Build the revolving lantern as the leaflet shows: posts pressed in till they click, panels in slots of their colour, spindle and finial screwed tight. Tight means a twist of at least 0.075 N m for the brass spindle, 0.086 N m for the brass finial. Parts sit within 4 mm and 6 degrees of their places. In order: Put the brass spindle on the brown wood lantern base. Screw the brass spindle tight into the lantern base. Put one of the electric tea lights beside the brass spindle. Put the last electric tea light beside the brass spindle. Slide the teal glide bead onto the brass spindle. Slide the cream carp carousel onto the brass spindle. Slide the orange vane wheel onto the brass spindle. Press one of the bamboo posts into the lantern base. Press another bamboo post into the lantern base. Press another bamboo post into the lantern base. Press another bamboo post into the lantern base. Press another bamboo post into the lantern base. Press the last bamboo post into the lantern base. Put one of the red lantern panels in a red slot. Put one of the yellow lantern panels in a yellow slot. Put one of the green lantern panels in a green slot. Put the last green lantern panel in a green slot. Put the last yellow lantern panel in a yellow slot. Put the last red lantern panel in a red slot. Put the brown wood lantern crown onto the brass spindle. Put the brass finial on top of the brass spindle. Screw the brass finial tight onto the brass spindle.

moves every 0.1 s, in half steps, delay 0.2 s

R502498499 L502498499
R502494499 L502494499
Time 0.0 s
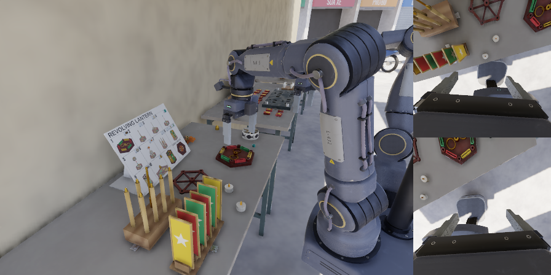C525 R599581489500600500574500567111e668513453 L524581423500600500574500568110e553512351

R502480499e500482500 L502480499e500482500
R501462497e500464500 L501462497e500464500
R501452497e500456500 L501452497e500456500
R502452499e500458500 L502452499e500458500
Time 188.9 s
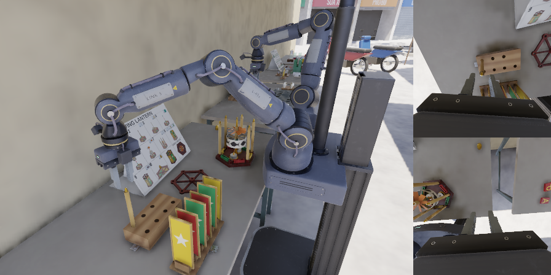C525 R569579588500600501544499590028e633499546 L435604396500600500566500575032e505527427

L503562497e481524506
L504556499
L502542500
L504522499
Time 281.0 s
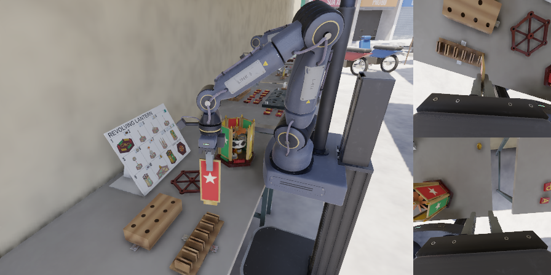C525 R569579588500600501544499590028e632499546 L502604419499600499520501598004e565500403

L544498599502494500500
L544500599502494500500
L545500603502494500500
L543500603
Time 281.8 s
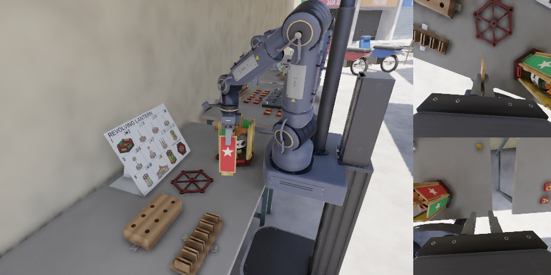C525 R569579588500600501544499590028e633499546 L520603462499600499513501599004e556499412

L543504601502492498500
L543508601502488500500e480494588
L543518593502480500500
L538526580502476500500
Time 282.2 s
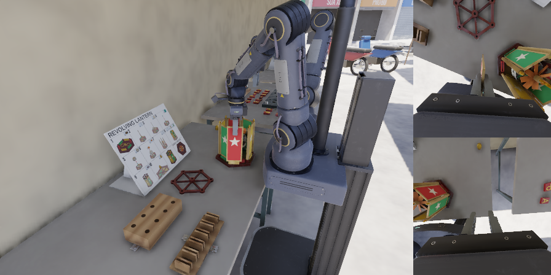C525 R569579588500600501544499590028e633499546 L530604484499600499508501600004e549497429

L527530558502480500500
L515526531502488500500
L507514513
L502504502502498500500
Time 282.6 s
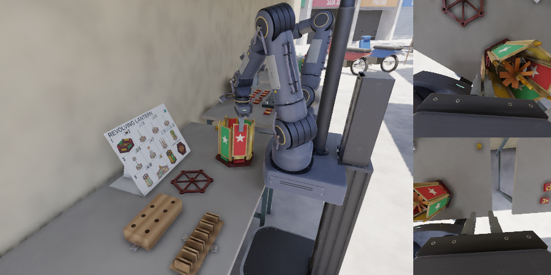C525 R569579588500600500544500590028e632499546 L537610499499600499493501600004e548498444

hold
hold
hold
hold
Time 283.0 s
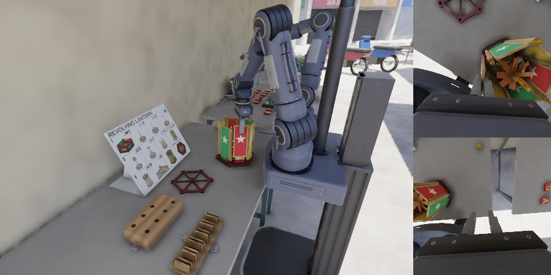C525 R569579588500600500544500590028e632499546 L537611500500600500491500600004e548498444

hold
L499500496
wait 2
L502498498
hold
L503500503
L501504512
L500506518
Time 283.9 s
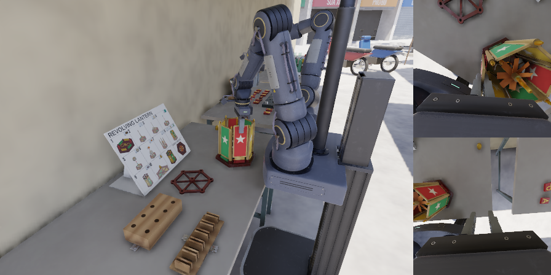C525 R569579588500600500544500590028e632499546 L537611500500600500491500600004e548499445

L501506516
L502506510
hold
hold
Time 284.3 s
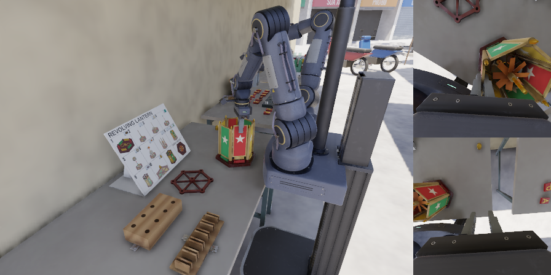C525 R569579588500600500544500590028e632499546 L537612504500600499491501600004e547499449

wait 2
L500500498
L500504498
L502508498
L502510498
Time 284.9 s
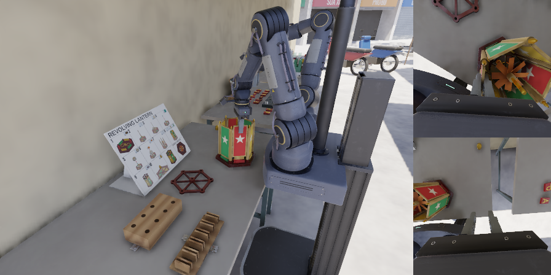C525 R569579588500600500544500590028e632499546 L537613504500600500491500600004e547500449

L502510498
L502508498
L502510498
L502510498
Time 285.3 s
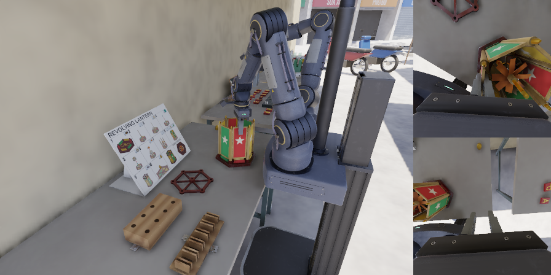C525 R569579588500600500544500590028e632499546 L537615504500600500492500600004e546500451

L502508498500498500500
L500504498500494500500
L500502498500492500500
hold
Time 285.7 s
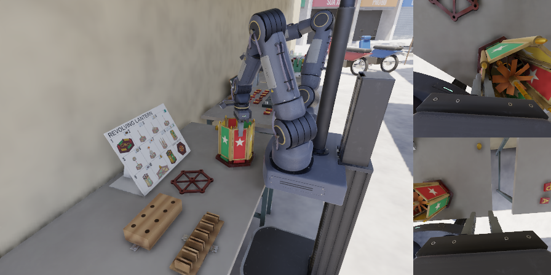C525 R569579588500600500544500590028e632499546 L537617504500600499491501600004e546501453

hold
L502498498500500500500
hold
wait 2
L502500498500500500515
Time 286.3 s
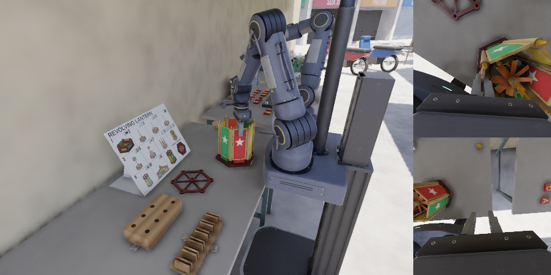C525 R569579588500600500544500590028e632499546 L537617504500600499489501599004e546501453

hold
hold
hold
hold
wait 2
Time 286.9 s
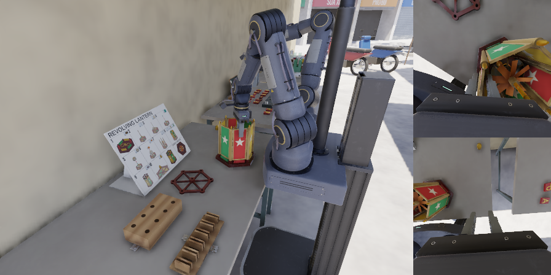C525 R569579588500600500544500590028e632499546 L537617504500600499489501599019e546501453

hold
L501500496500498500481
L501500496502496502500
hold
L502498498500498500500
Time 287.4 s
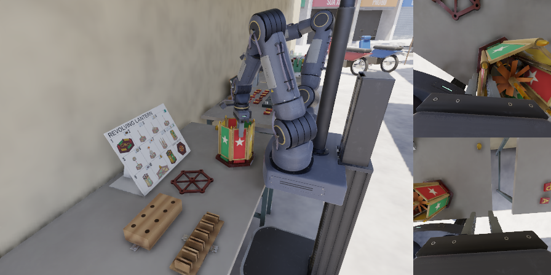C525 R569579588500600500544500590028e632499546 L537617504500600499487501599019e546500453

hold
hold
hold
hold
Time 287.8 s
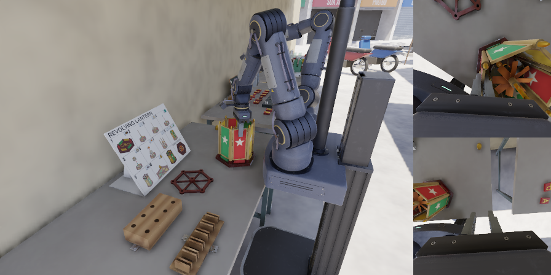C525 R569579588500600500544500590028e632499546 L537617504499600500487500599004e546500453

L502500498500498500515
hold
hold
hold
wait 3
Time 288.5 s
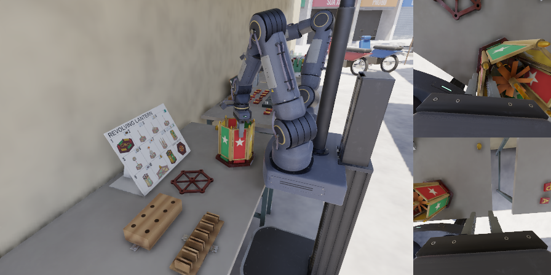C525 R569579588500600500544500590028e632499546 L537617504499600500486500599019e546500453

hold
hold
L502476498
L502456498
L502452498
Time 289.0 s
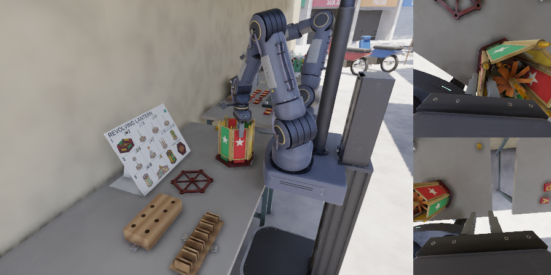C525 R569579588500600500544500590028e632499546 L537617504499600499486500599019e547500451

L501458496
L502474498
hold
hold
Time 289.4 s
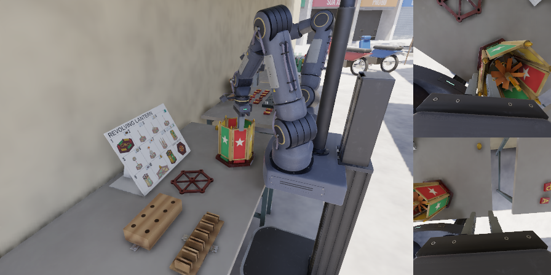C525 R569579588500600500544500590028e632499546 L537607504499600500486500599019e549498445

hold
L496484493500502500527
L487470488500506500500
L466468477500514500500
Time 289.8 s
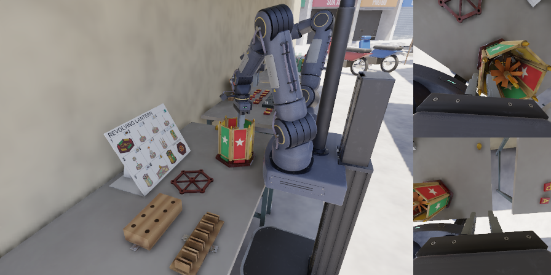C525 R569579588500600500544500590028e632499546 L537607504499600500486500599019e549498444

L443474463500524500500
L426484453500530500500
L421498450500532500500
L421520450500530500500
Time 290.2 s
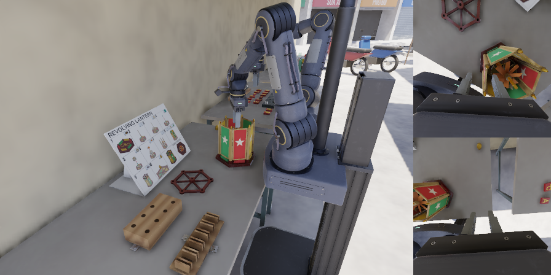C525 R569579588500600500544500590028e632499546 L527601498500600500500500600046e547498436

L429540454500526500500
L433558457500526500500
L440566462500524502500
L443570465500522502500
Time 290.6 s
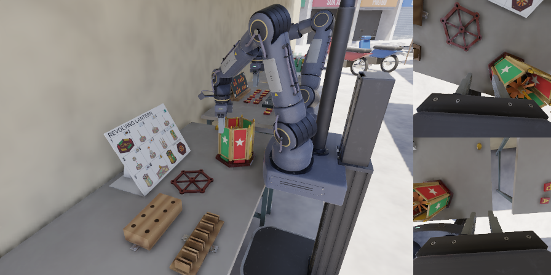C525 R569579588500600500544500590028e633499546 L510607488500600500522500598046e540501435

L445572465498524500500
L445576465500526500500
L446576467500526502500
L448576468500526502500
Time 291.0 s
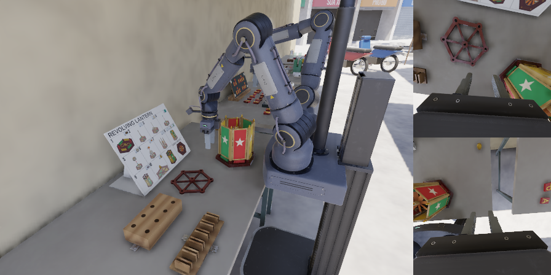C525 R569579588500600500544500590028e633499546 L498623481501600500539500592046e527507440

L452578468500526502500
L456572469500526500500
L459564474500524500500
L469550480500518502500
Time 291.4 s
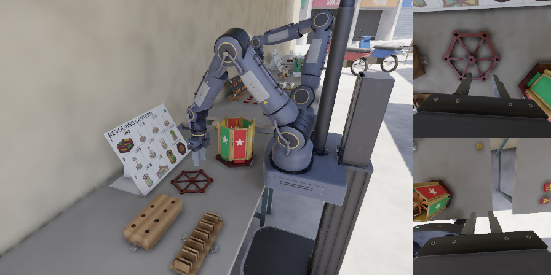C525 R569579588500600500544500590028e633499546 L486640474500600500556500583046e514517442

L479536486500512502500
L490516492500506502500
hold
L502498498500500500500
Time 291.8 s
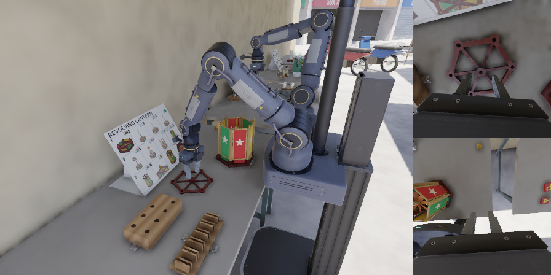C525 R569579588500600500544500590028e633499546 L480649471500600500566500575046e508524442

hold
L502500500
hold
hold
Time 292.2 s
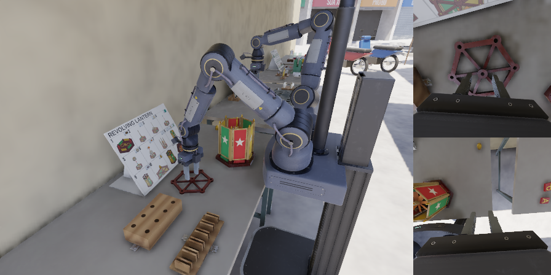C525 R569579588500600500544500590028e633499546 L480650471500600500566500575046e508524442

hold
L502498500
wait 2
L502510500
L502522500
L500524500
L498520500
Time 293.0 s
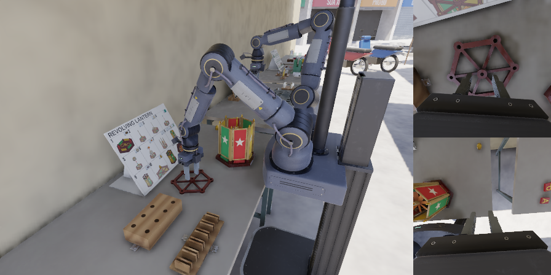C525 R569579588500600500544500590028e633499546 L480652471500600500566500575046e506526443

L500512500
hold
hold
L502498500500500500460
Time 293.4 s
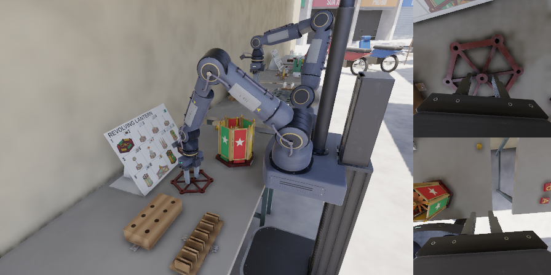C525 R569579588500600500544500590028e633499546 L480655471500600500566500575046e505528444

L502498500500500500460
L502498500500500502460
L502498500500500502462
L502498500500500500500
hold
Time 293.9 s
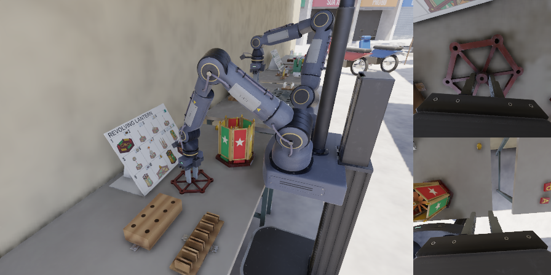C525 R569579588500600500544500590028e633499546 L480655471500600500566500575025e505527445

hold
hold
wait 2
L504478501
L508454507
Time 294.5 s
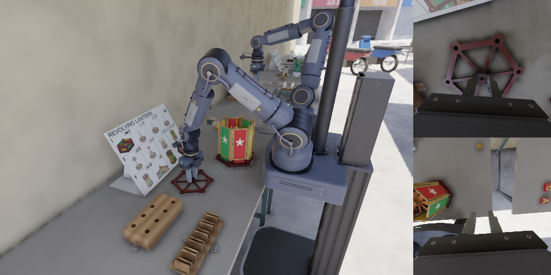C525 R569579588500600500544500590028e633499546 L480655471500600500566500575024e505528444

L518432517
L528422527
L532410532500498500500
L534408533
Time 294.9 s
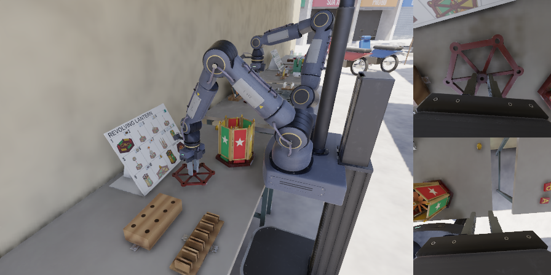C525 R569579588500600500544499590028e633499546 L483642475500600500566500575024e513519442

L534406533
L536408533
L538408535
L539410538
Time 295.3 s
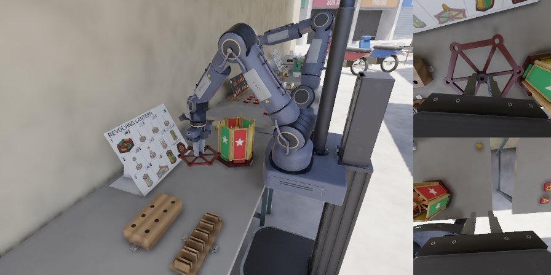C525 R569579588500600500544500590028e633499546 L491622482500600500566500575024e525508438

L542418542500498500500
L548422549
L555432553
L558440559
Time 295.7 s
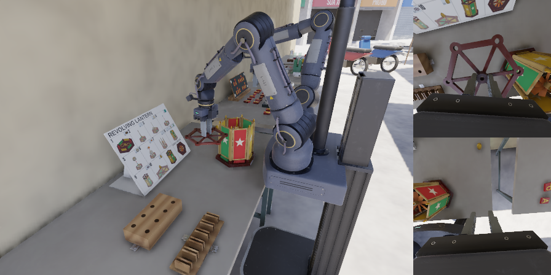C525 R569579588500600500544500590028e633499546 L500604492499600500565501576024e535503436

L563446564
L566456565500498500500
L568472569
L571484572502498500500
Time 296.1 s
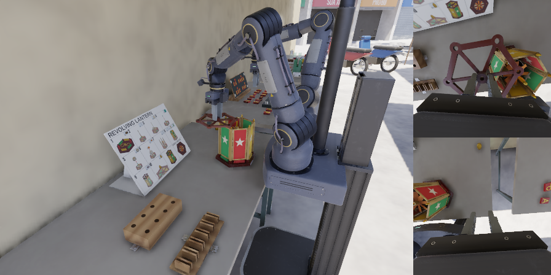C525 R569579588500600500544500590028e633499546 L511593503499600500565501576024e539501438

L569496571
L561504562
L542512544500498500500
L524514523
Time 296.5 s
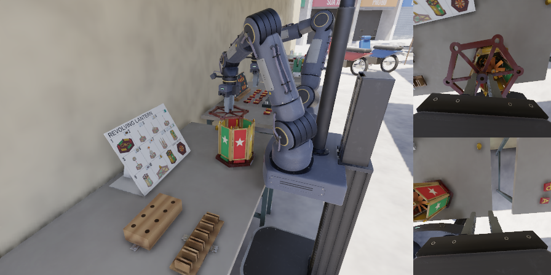C525 R569579588500600500544500590028e633499546 L527591520499600500564501577024e542502450

L510508508502500500500
hold
hold
hold
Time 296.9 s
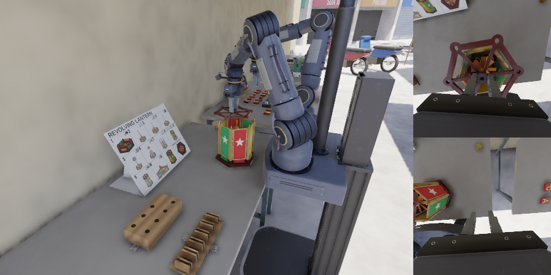C525 R569579588500600500544500590028e633499546 L531593524499600500563500577024e542502454

hold
hold
hold
L499498496
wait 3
L517502492
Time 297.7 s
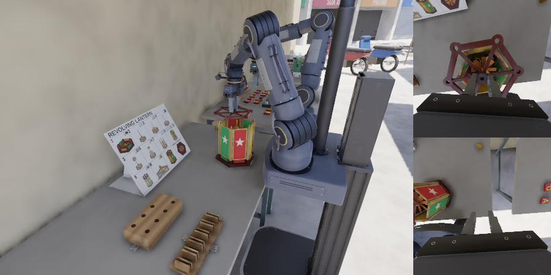C525 R569579588500600500544500590028e633499546 L530593524499600500563500577024e542502453

L532508487
L526516490
L513520493
L505514495
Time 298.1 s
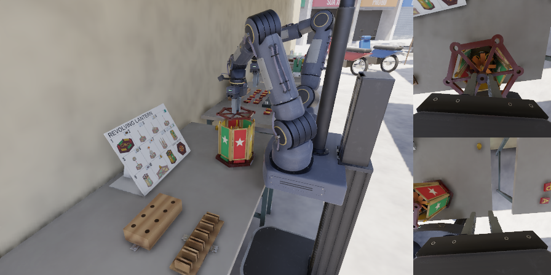C525 R569579588500600500544500590028e633499546 L535595522499600500563500577024e543502453

L502504498
hold
hold
hold
L502500498
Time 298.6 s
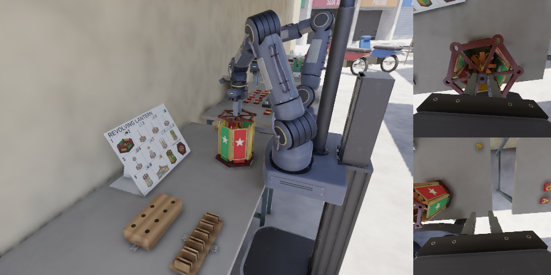C525 R569579588500600500544500590028e633499546 L535597522499600500563500577024e543502453

L502504498
L502508498
L502510498
L501510496
L501508496
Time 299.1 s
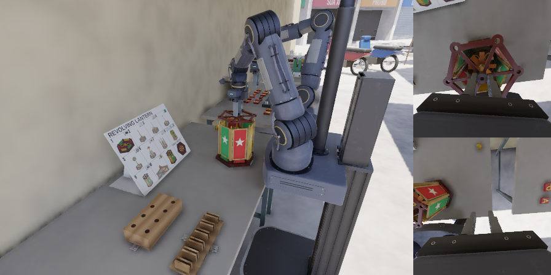C525 R569579588500600500544500590028e633499546 L535599522499600500563500577024e543502454

L502508498
L502510498
L502510498
L502510498
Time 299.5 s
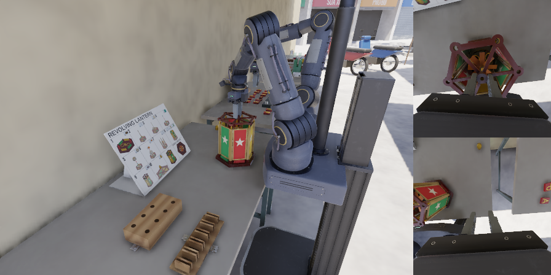C525 R569579588500600500544500590028e633499546 L535601522499600500563500577024e542503455

L502510498
L502510498
L501510496
L499510496
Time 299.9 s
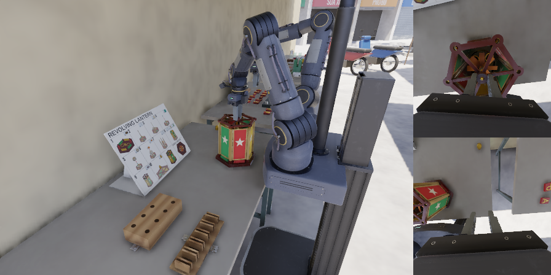C525 R569579588500600500544500590028e633499546 L535604522499600500563500577024e542503457

hold
hold
hold
L502500498500500500511
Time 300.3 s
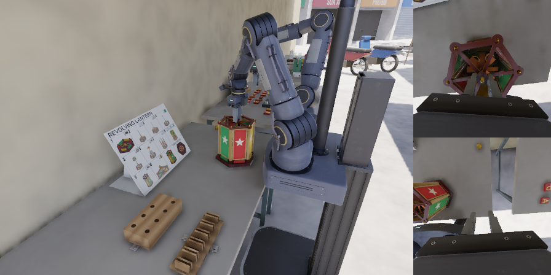C525 R569579588500600500544500590028e633499546 L535605522499600500563500577024e542503457

hold
hold
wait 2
L502498498
hold
